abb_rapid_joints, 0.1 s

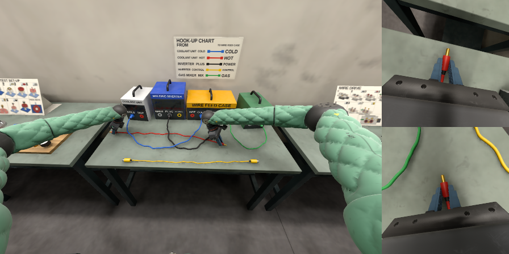R joints 83 29 -107 92 -100 99 -4, 755 -164 816, -18 -47 -87, -93 36 0, 17. L joints 72 58 -90 83 -125 88 -58, 826 605 816, -1 50 -87, 100 2 0, 16. Torso joints 706. Base. Head 3 40. Camera 150 8 1473, 76 4 -65, 5 -100 0
T_ROB_R: MoveAbsJ [82.7,29.4,-107.1,92.2,-99.8,99.3,-3.6], vmax, fine, tool0;
T_ROB_R: g_MoveTo 16.5;
T_ROB_L: MoveAbsJ [71.5,57.6,-89.8,82.9,-124.7,88.3,-57.8], vmax, fine, tool0;
T_ROB_L: g_MoveTo 16.3;
Set_torso [705.6];
Set_base [0.0,0.0,0.0];
Set_head [2.9,40.3];

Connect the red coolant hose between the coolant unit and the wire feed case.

T_ROB_R: g_MoveTo 0.0;
T_ROB_L: g_MoveTo 0.0;
Set_base [-0.1,-0.1,0.0];
